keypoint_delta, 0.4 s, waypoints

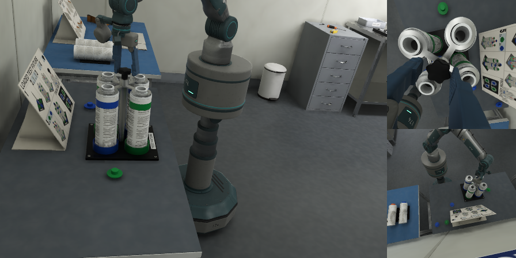R -211 510 1329, -1 100 -1, -96 -1 29, 59. Base. Camera 1584, 7 48 88, 99 -15 0

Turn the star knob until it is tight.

R497501482500499553505499447 B500500500
